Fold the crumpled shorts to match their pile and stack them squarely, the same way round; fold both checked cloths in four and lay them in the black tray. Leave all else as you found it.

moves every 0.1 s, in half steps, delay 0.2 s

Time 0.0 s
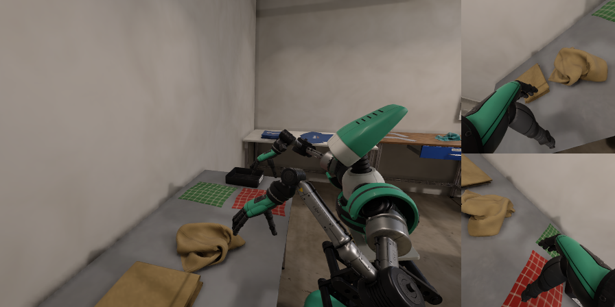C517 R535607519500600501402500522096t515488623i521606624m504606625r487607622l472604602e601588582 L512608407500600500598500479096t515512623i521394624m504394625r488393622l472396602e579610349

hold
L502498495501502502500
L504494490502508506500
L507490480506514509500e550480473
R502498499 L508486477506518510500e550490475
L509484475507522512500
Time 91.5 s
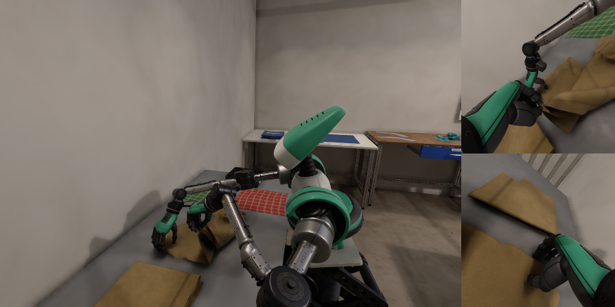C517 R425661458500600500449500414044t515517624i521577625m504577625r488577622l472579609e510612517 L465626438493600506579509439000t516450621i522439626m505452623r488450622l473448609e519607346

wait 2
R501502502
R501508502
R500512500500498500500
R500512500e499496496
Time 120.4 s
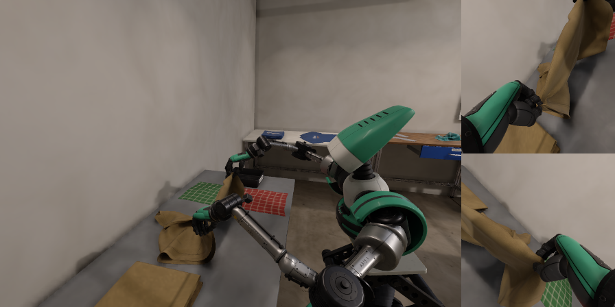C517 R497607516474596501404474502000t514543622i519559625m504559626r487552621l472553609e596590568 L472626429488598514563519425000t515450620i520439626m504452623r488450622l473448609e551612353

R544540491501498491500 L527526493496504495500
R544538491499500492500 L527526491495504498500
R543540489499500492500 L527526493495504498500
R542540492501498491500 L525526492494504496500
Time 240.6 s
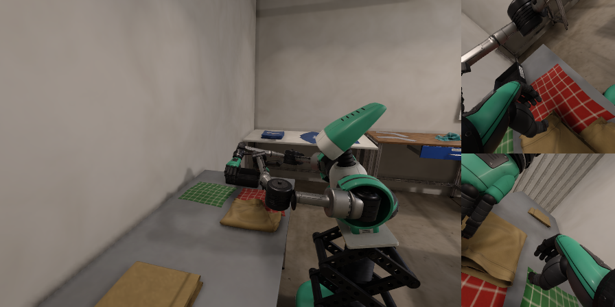C517 R499631564489596475464473411036t515521624i522572626m504572625r488572621l472575609e591610599 L540634547499600499468499405040t515481624i521425625m504425625r487425621l472423609e537596444

hold
hold
R502498499
R501496497t500495500i499505500m500506500r500506500l500505500 L501498497500494500500t500506500i500494500m500494500r500494500l500495500
R497496493502498499500t500489500i499510500m500511500r500511500l500511500 L501496491500488500500t500511500i500489500m500489500r500489500l500488500
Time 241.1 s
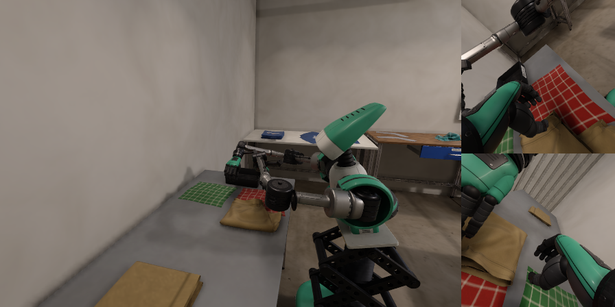C517 R499631565490597476463474411036t515521624i522572626m504572625r488572621l472575609e590609598 L540633547500600500470500405040t515481624i521425625m504425625r487425621l472423609e537595442

R493494488506498498500t500486500i500514500m500514500r500513500l501512500 L498492486500478500500t500511500i500489500m500489500r500489500l501491501
R488494481507498497500i500510500r500510500 L497488477500468500500t500508500
R487492479508498499500 L498488473500460500500l500498500
R488494477508498499500l500501500e482484488 L498490473500458500500
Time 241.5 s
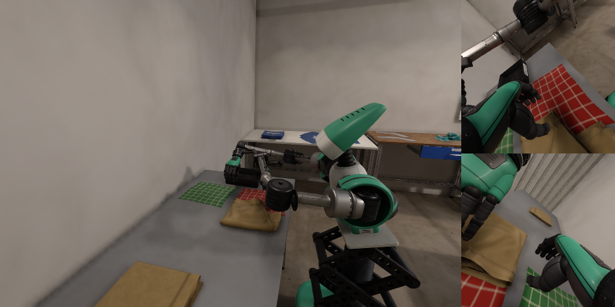C517 R499630563491597477464475410054t515512625i521582626m504582626r488582622l472585609e589609598 L540632545500600500477500403058t515490624i521416625m504416625r487416621l472412609e536594439

R488492477507498497500l499501500 L498490473500458500500
R488494477507498497500l499502500 L498490473500458500500
R488496477506496498500 L498492473500458500500l500499500e507466474
R488496477506496498500 L496494474500460500500e508466477
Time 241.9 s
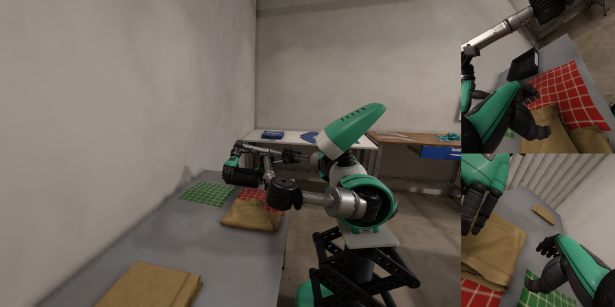C517 R496629559493598482465481408065t515507624i521587626m504587626r488587622l473588609e585606595 L539630540500600500505500400065t515493624i521414625m504414625r487413621l472411609e537588432

R490496474507498497500 L496494474500460500500
R490494474508498499500 L498494473500458500500
R491498473508498499500 L500494472500458500500
R490498474507496497500 L498496473500458500500
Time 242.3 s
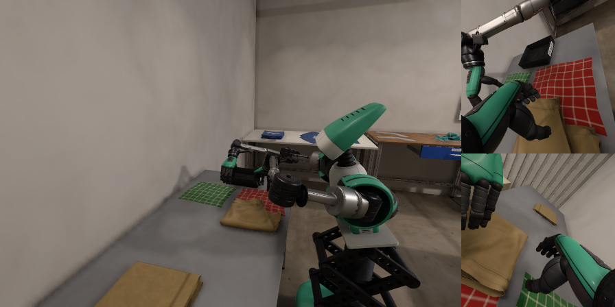C517 R494628555495599487466486407065t515507624i521587626m504587626r488587622l472590609e581604591 L539629535500600500533500406065t515494624i521414625m504414625r487413621l472411609e538582427

R490498474507498497500 L496496474498458501500
R491498471507498497500 L496498474498458501500e509476501
R492498471507498497500 L498496473500460500500e509474496
R493498473507496497500 L498498473500460500500
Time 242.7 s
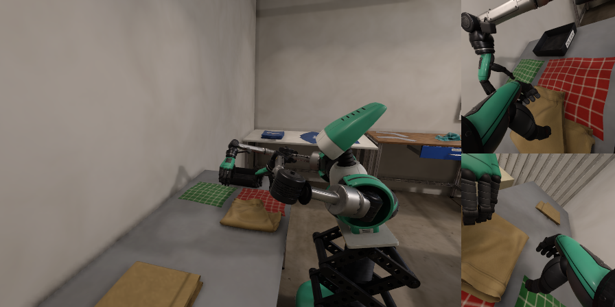C517 R492628550497600492468492406065t515507624i521587626m504587626r488587622l472590609e577602587 L538628529500600500559500420065t515494624i521414625m504414625r487413621l472411609e539578424

R491498473506496500500 L498498473500458500500
R492500471508498499500 L498498473498458501500
R494500470507498497500 L496498474499458498500
R494498470506498498500 L496500474500460496500
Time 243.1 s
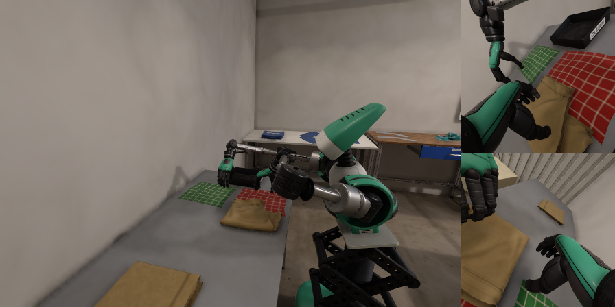C517 R490628544499600497470497405065t515507624i521587626m504587626r488587622l472590609e574601583 L538628524500600500580500440065t515494624i521414625m504414625r487413621l472411609e541574424

R494500470506498498500e487488479 L496502474500460496500
R494502468506498500500e488488481 L496502474500460496500
R494502468506496500500 L498502473500460496500
R494506468 L497506471501460493500e504492505
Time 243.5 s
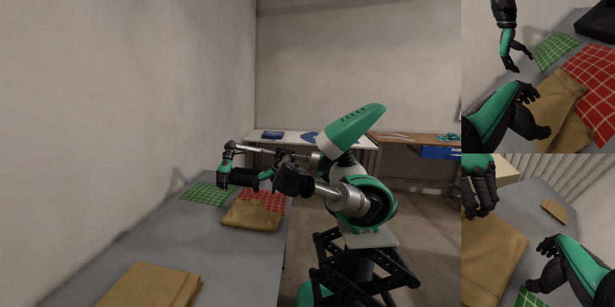C517 R489628539501600502471502404065t515507624i521587626m504587626r488587622l472590609e571599579 L537628518502600501594498465065t515494624i521414625m504414625r487413621l472411609e542572425

R494506468506498498500 L495506472501460493500
R495508467506498498500 L495508472501458493500
R495510467506498500500 L495510472500458496500
R495510467506498500500 L495510472500460496500
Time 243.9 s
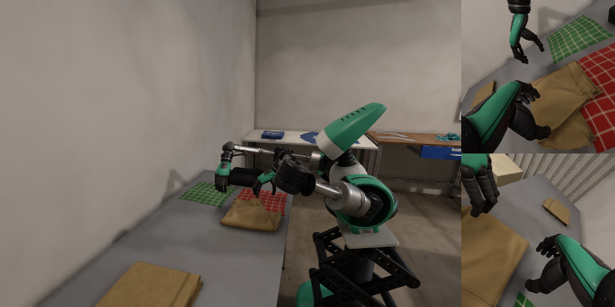C517 R487629532501600505473506404065t515507624i521587626m504587626r488587622l472590609e568598574 L536629513506600503600494492065t515494624i521414625m504414625r487413621l472411609e542570426

R497510465506498500500 L495510472501460493500
R497510465506496498500 L497512471501460493500
R496512463504496499500 L497514471501460493500e499504496
R496514463504498499500 L495514472500460496500e500500500
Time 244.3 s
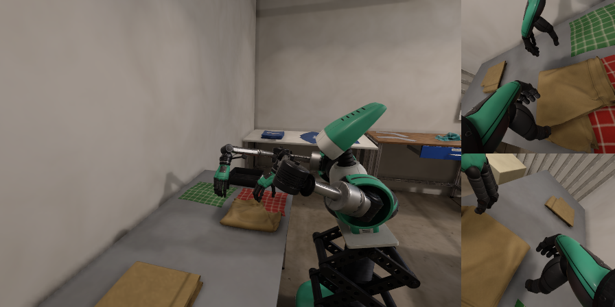C517 R487631526502599510474510404065t515507624i521587626m504587626r488587622l472590609e566598569 L535631507509599506597490521065t515494624i521414625m504414625r487413621l472411609e542571426

R497516465506498500500 L495516472502458495500e499504496
R497514465506498500500 L495516472502458495500e498506494
R498516462506498500500 L497518471501460493500e496510491
R497516460506498498500 L494518470500460494500e502496495
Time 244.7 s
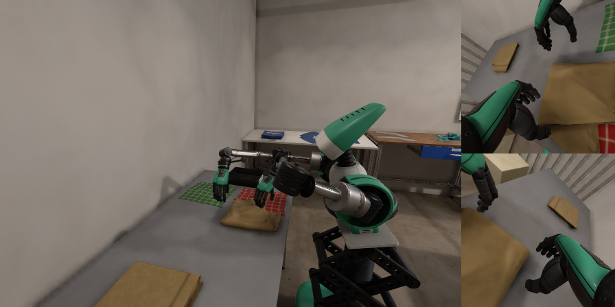C517 R486634519503599513476514404065t515507624i521587626m504587626r488587622l472590609e564598563 L534634502510599510587486547065t515494624i521414625m504414625r487413621l472411609e542572425

R497516460506498498500 L494518470500460494500e507486495
R500518461506498498500 L495518472502460495500e505490491
R501516465504498500500 L498516475502464495500
R500514472504498500500 L498514479500470496500
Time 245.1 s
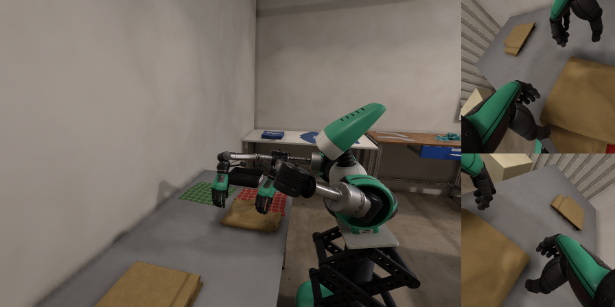C517 R485637511504598518478518404065t515507624i521587626m504587626r488587622l472590609e561598556 L533638496511598514569482570065t515494624i521414625m504414625r487413621l472411609e542572424

R500508483 L498510486500482496500
L500504494499492498500
hold
R500498500
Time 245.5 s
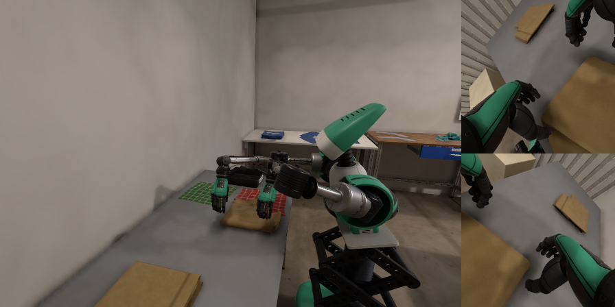C517 R485640506504598521479521404065t515507624i521587626m504587626r488587622l472590609e560599551 L533641492511598518553479582065t515494624i521414625m504414625r487413621l472411609e542573422

hold
L500500500
R500500500 L500502500
R503510501 L500512500
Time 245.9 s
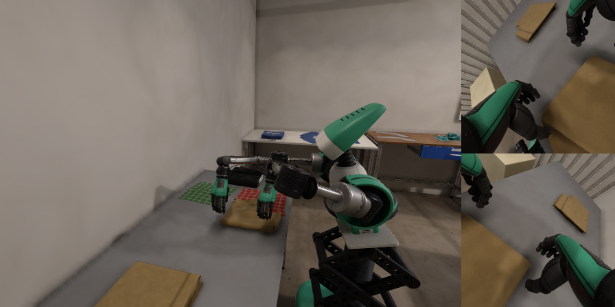C517 R485640505504598521479521404065t515507624i521587626m504587626r488587622l472590609e560599551 L533641491511598517552479583065t515494624i521414625m504414625r487413621l472411609e542573422

R503524501 L502524499
R502542499 L501540497
R503554497 L499552498
R506560498e501524508 L499560498
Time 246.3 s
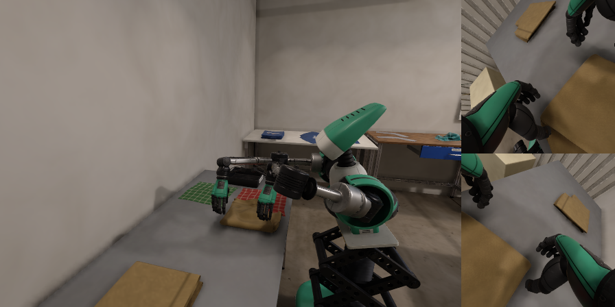C517 R485642506504598521479521405065t515507624i521587626m504587626r488587622l472590609e560600552 L533644491511598517552479583065t515494624i521414625m504414625r487413621l472411609e541574422

R504558500e503522507 L499558498
R503548501e501520504 L499548498
R503536501497500499500e501518502 L499534498
R502518499 L501518497
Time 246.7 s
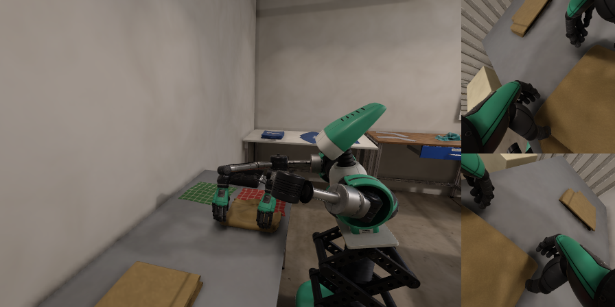C517 R485654505504598521479521404065t515507624i521587626m504587626r488587622l472590609e561605553 L533655491511598517552479583065t515494624i521414625m504414625r487413621l472411609e539579424

L500504500
R502500499
hold
hold
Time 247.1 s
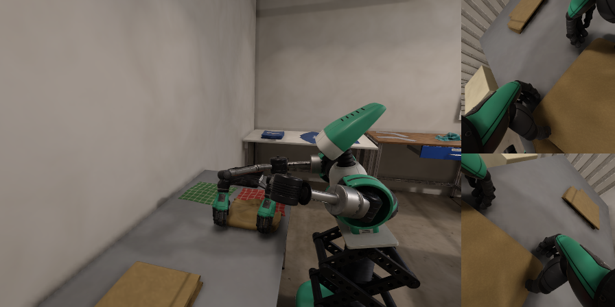C517 R486659505505598520479520404065t515507624i521587626m504587626r488587622l472590609e561607554 L533660491511598517552479583065t515494624i521414625m504414625r487413621l472411609e539581424

R500502500 L500502500
R500504500 L500504500
R500506500 L500506500
R500508500 L502508499
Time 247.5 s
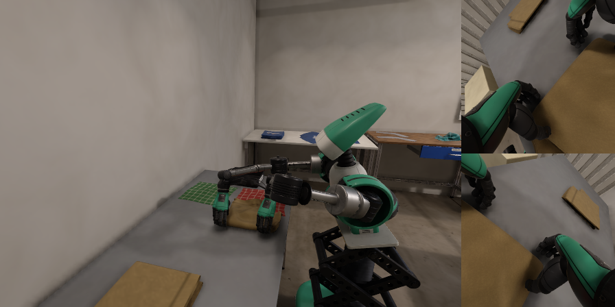C517 R486659505505598520479520404065t515507624i521587626m504587626r488587622l472590609e561607554 L533660491511598517552479583065t515494624i521414625m504414625r487413621l472411609e539581424

R500508500503500501500 L502508499
R500508500 L502508499503502501500
R502506499 L500508500
R502508499 L500508500
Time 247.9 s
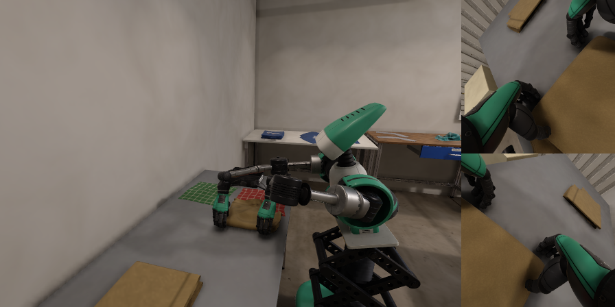C517 R486661505504598521479521404065t515507624i521587626m504587626r488587622l472590609e561608553 L533661491511598517552479583065t515494624i521414625m504414625r487413621l472411609e538582424

R500508500 L500508500
R500508500 L500506500
R500500500 L500500500
Li500499500
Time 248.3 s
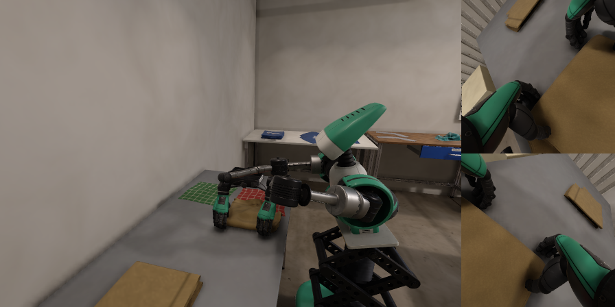C517 R486662505504598521479521404065t515507624i521586626m504587625r488587622l472590609e561609553 L532663491511598518553479582065t515494624i521414625m504414625r487413621l472411609e538583424

hold
hold
Lm500499500
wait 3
R501500502t500503500i500498500m500498500r500498500l500498500 Lt500497500i500502500m500502500r500502500l500503500
Rt500504500i500499500m500499500r500494500l500494500 L501500502t500495500i500503500m500501500r500506500l500507500
R500500504t500511500i500495500m500497500l500494500 L501500504t500488500i500507500m500503500
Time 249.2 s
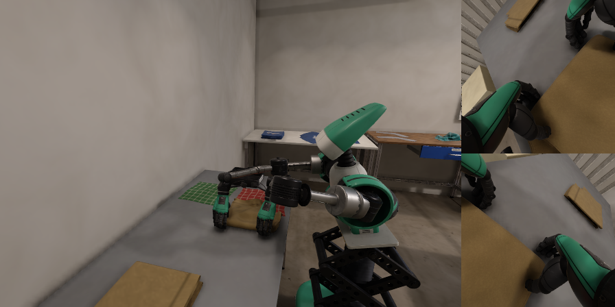C517 R486662505504598521479521404065t515507624i521586626m504587625r488587622l472590609e561609553 L532663491511598518553479582065t515494624i521414625m504413625r487413621l472411609e538583424

R501500504t501522498i500489499m500494499r500495500l500495500 Lt501478497i500512499m500507499r500506500l500504500
R501500504t501522497i500488499m500493499r500497500l500497500 L503500503t501478497i500512499m500508499r500504500l500503500
R501500504t502525494i500485498m500489498r500494500l500494500 L503500503t502477495i500514498m500511499r500507500l500506500
Rt501513497m500490499r500491500l500491500 L502500506t499508502i500499501m500501501r500503500l500502500
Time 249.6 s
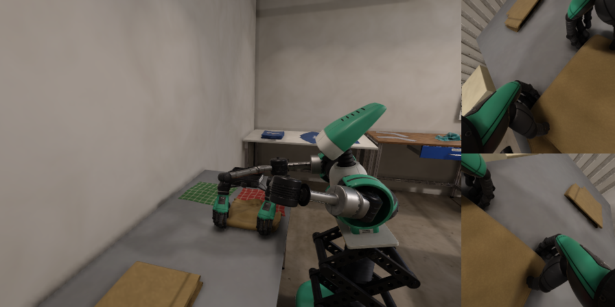C517 R486662506504598521479521404051t515517624i521581625m504583625r488581622l472583609e561609554 L533663491511598518553479582049t515482624i521421625m504417625r487419621l472418609e538583425

R501500504t500500501i500496500m500493500r500490500l500491500 L502502506t499509502i500498501r500503500l500503500
Rt499494503i500499501m500496501r500491500l500492500 L502502506t499508502i500498501m500498501r500503500l500503500
R501500504t499493502m500498501r500494500l500494500 L501502504t500501500i500501500m500501500
R501500504r500496500 L501502504t500501501i500503500m500503500
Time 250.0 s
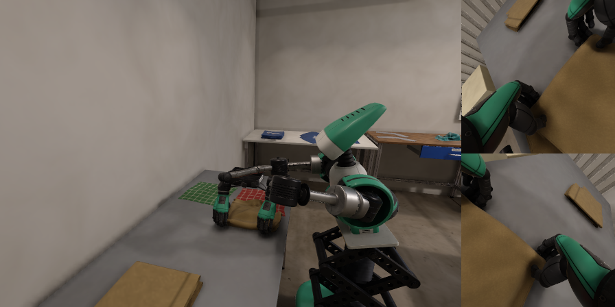C517 R486662507504598521479521404019t516535621i521568624m504572624r488572622l472574609e561609554 L533663492511598518553479582035t515475624i521426625m504423625r487424621l472421609e538583426

R502502506t500496501i500501500r500499500l500499500 L502502506m500505500r500502500l500503500
Rt500496501i500499500m500498500r500502500l500502500 L502502506t500499500i500504500r500505500l500505500
R500500504t500500501m500500501r500499500l500499500 Lt500498500i500504500m500505500
Rt500506499i500496500m500499500r500498500l500498500 Lm500505500
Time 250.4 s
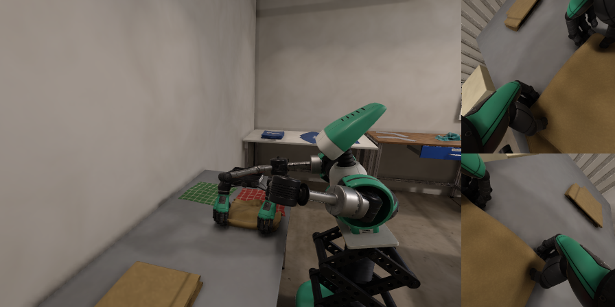C517 R486662507504598521479521404025t515529623i521569625m504570625r488566622l472568609e562609555 L533664493511598518553479582035t515476624i521428625m504425625r487427621l472425609e538583426

Rt501510498i500495499m500498499r500497500l500497500 Lt501500500i500501500m501500500r500502500l500502500
R502500499t500507498m500497499r500497500l501497500 Lt501490498i500505499m500502500r500503500l500503500
R500502500t500502500i500498500 Lt502481495i500510498m500504499r500503500l500503500
Rt500498500 L502502499t501481495
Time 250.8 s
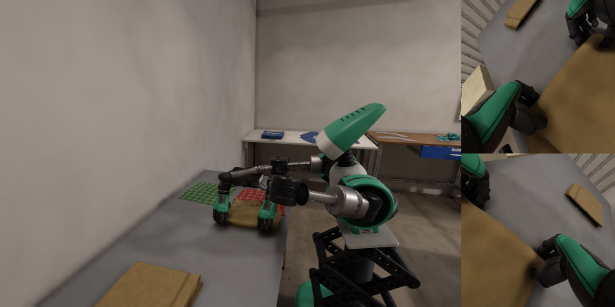C517 R486662508504598521479521404021t516532623i521567625m504569625r488565622l472567609e562609555 L533664493511598518553479582030t515475624i521431625m504430625r487432621l472430609e538584427

Rt500497501i500500501r500499500l500499500 Lt501489497r500503500l500503500
Rr500498500l500499500 Lt500498500i500504499r500503500l500503500
Rm500500501 Lt499502501i500502500r500503500l500503500
Rt500499501l500499500 Lt499503501
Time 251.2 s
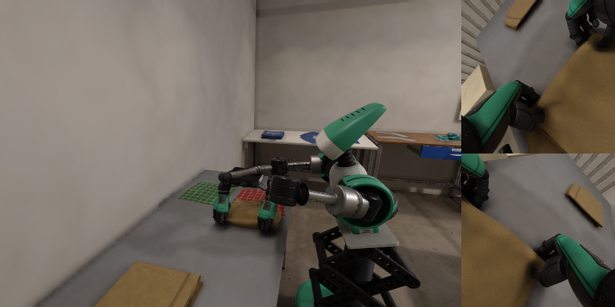C517 R486663508504598521479521404020t516532623i521566625m504567624r488563622l473565609e562609555 L534664493511598519553479582012t516462621i521436624m504434624r487435621l472433609e538584427

Rl500499500 L501502502t499504501i499501500r500502500l501502500
R503502501r500499500 Lt499504501m500500501
Ri500499500m500499500l500498500 Lt499504501
Rr500498500 Li501500500
R500500500 Lt500503501m500499500
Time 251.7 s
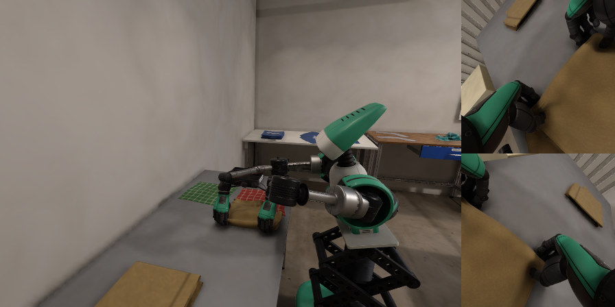C517 R486663508504598521479521404021t515531624i521566626m504567625r488561622l473564609e562609555 L533664493511598519553479582016t516466623i521436625m504434625r487438622l473437609e538584427

Lt500502501
Rr500501500l500501500 Lt500500501i500501500m500500499
Rt500501500i500497500m500497500r500503500l500503500 Lt500497500i499503500m500501500
R501502502t500504499i500496499m500499499r500499500l500499500 Lt501490497i499507498m500503499r500501500
Rt500509498i500494498m500497499 Lt501482494i499511497m500506499l500501500
Rt501512497i500493498m500497499r500497500l500497500 Lt501484495r500502500
R498500501t501513496i500492498m500496499 Lt502484494i500510497m500504499
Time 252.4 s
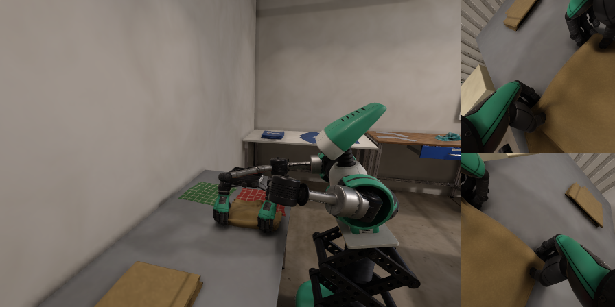C517 R486663508504598521479521404018t515531624i521564626m504565625r488562622l473564609e562609556 L534664494511598519553479582016t516466623i521437625m504434625r487438622l473437609e538584427

Rt502519492i499489496m500495498 Lt502481492i500513496m500505499r500502500l500502500
Rt502524489i499486495m500493497r500498500l500499500 Lt503478490i499514495m500506498r500502500
R500502500t503525488i499485494m501493497 Lt503476489i499515495
Rt503525489 Lt503475488i499516494m501506498r500503500l500502500
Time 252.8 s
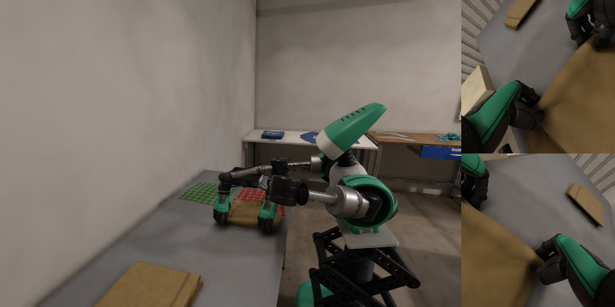C517 R486663508504598521479521404009t516538622i521561625m504562624r488559622l472561609e562609556 L534664494511598519553478582006t516460622i521440624m504439624r487440622l473438609e538584427

Rt503525488i499485495
R500500500m500493498l500499500 Lt503475488i499517494m501507498l500502500
Rt503525487i499484494r500498499 L499502498r501503499
Ri500483494m500492498l500498500 Ll500501500
Rt503526487m500492497 Lt502474487i498518493m500508497l500501500
Rr500498500 L500502500r500503500l500501500
Ri498483493m500492497l500499500 Ll500501500
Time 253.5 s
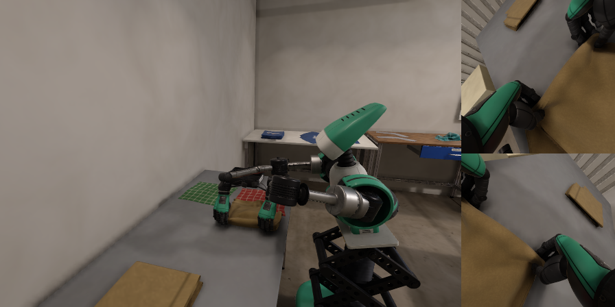C517 R486663508504598521479521404005t516540622i521560625m504561625r488558622l472559609e562609556 L534664493511598519553479582004t517459622i522440625m505440624r488442622l473442609e538584427

R500502500t503527487r500497500
Li500518493
Rm501492497
Ri499482494 Lt503473487
R498494501 L500494500498500501500
R499484503498500501500i500482493l500499500 L501482502496500501500m500508497l500501500
R500466506494500500500t503528486i500481492m500491496 L500466506494498502500i499519493r500503499
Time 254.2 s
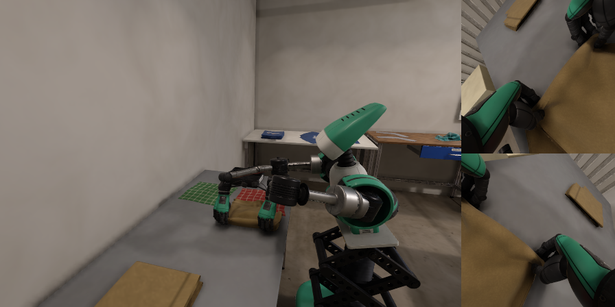C517 R486663508504598521479521404005t516540622i520560625m504560625r487556622l472557609e562609556 L533664494511598519553479582004t516459622i521440625m504440624r487443623l473443609e538584427

R499450509492500501500r500498500 L499450509493498503500t503473486
R500438511492500501500i498482493 L500440511493500503500m500508497l500501500
R502436510493500503500m500492497e499488509 L498438512493500503500t503472486i500520492e513460521
R501438513492502501500e506476519 L499438513493500503500e519446525
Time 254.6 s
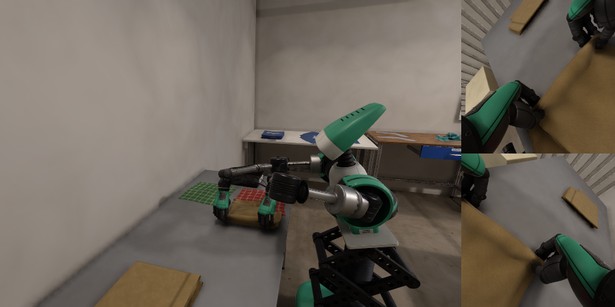C517 R486657509504598518479518404004t517540623i522559625m504559624r487556622l472556609e562608558 L533658494510598515552482583003t516459623i520441625m504441624r487444622l473444609e538581429

R500440515492502501500l500499500 L500438515491500506500m501508497r501503499e525438529
R499442520492504501500t503529486i499481492 L500442515491502506500e528440527
R499438518493502503500m501492497 L496438517493504505500e527448524
R499440520494504500500r500498499 L499440518495504504500m500509496r500503499l500501500e522464521
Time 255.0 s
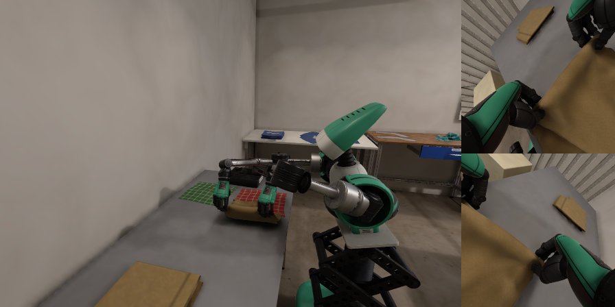C517 R486645511503599512478513403004t516540623i521559626m504559624r487555622l472556609e563603561 L533646497507599510553488584003t517459623i523441626m504441625r487444622l473445609e542572433

R499440520494504500500m500491496 L499440518493502505500e517474521
R498444522492504501500 L499444518493502505500e520472524
R497440525492502501500 L497442519493502505500e529460525
R497440525493502503500 L496442517493504505500e532458521
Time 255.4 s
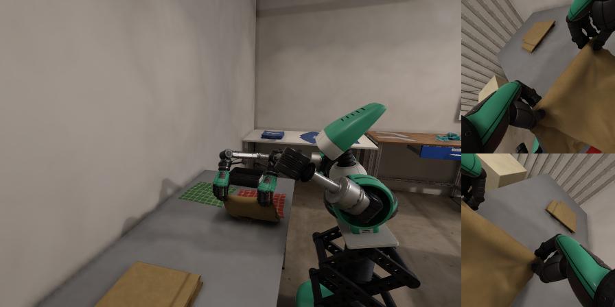C517 R486633515502600507476508403004t517540623i523559626m505559625r487554622l472555609e564599564 L533633500504600505555493583003t517459623i523441626m504442625r487445622l472445609e546563438

R500442522493502503500t503529485l500499500 L497442514493502505500
R501442523494504502500 L496442512495504504500e526472516
R501442523494508500500 L496442512495506504500e533466513
R501442523494510500500 L496440510495510504500e534464510
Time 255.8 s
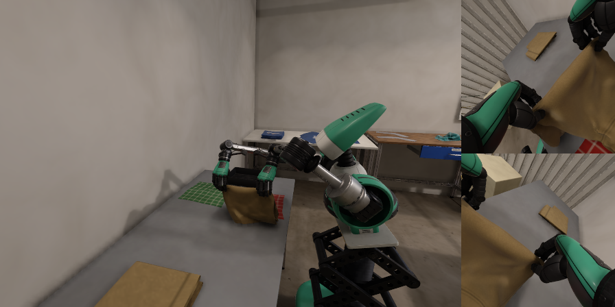C517 R485621519500600501474501403004t517540623i523559626m503559625r487554622l472555609e565595566 L532622503501600500557499582003t517459623i523441626m504442625r487445622l472446609e552556442

R501442523494510502500 L497440510495510504500e526474507
R501440523494510502500 L495440509496510506500t502471485e519480503
R503442523494510502500 L495444509496510506500e517486504
R502442525494510502500 L494442507495510504500e519484503
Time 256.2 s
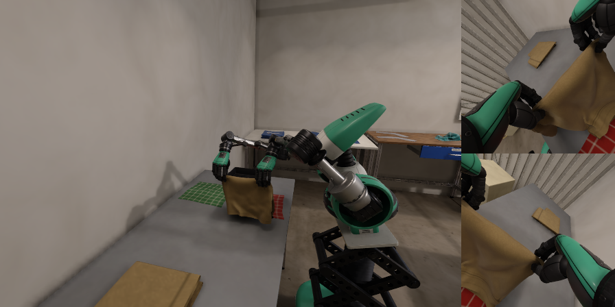C517 R485610524499600497469497405004t517540623i523559626m503559625r487554622l472554609e566590568 L531610506499600497561503579003t517459623i523441626m504442625r487445622l472446609e558550444

R502444525496510501500 L496444506495510504500
R503448523496510501500 L496448506497510503500
R504458516496508501500 L497460503497508503500
R502474510 L498474501
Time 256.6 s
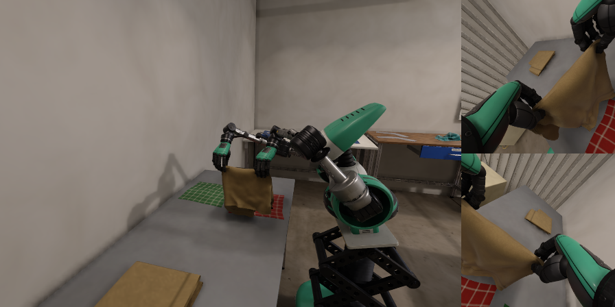C517 R485599529497600494462493408004t516540623i523559626m503559625r487554622l472554609e568585569 L529599507495600494567507574003t518459623i523441626m504442625r487445622l472446609e561547445

hold
hold
hold
hold
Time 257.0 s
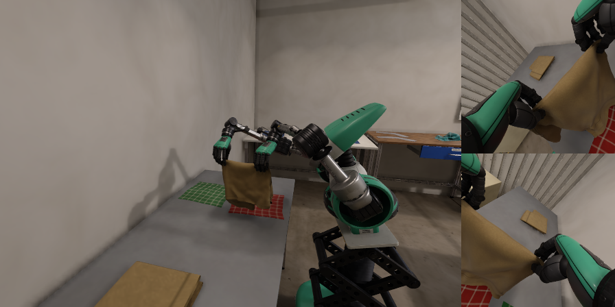C517 R486593531496600492459491409004t516540623i523559626m503559625r487554622l472554609e568583569 L529593507494600493569509572003t518459623i523441626m504442625r487445622l472446609e563546445

hold
hold
hold
hold
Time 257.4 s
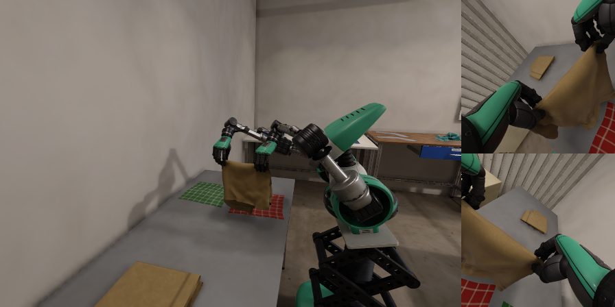C517 R486593531496600492459491409004t516540623i523559626m503559625r487554622l472554609e568583569 L529593507494600493569509572003t518459623i523441626m504442625r487445622l472446609e563546445

hold
hold
hold
hold
